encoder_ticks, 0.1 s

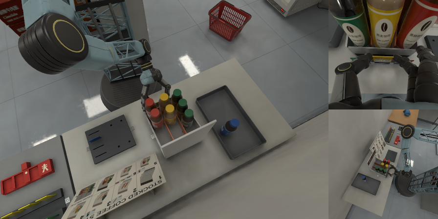R joints 4 98 26 122 3 -89 58, 517 220 76, 77 13 -63, 18 -98 2, 53, tips 0 -40 176, 30 96 176, 0 37 178, -30 95 176. Torso joints 814. Base. Camera 913 184 902, -38 5 -93, 24 97 -4
2098,3162,2346,3441,2084,1034,2704,53,0,-40,176,30,96,176,0,37,178,-30,95,176,814,0,0,2048

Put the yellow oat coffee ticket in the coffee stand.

2098,3162,2346,3440,2085,1034,2703,55,0,-41,176,30,96,176,0,38,178,-30,95,176,814,0,0,2048
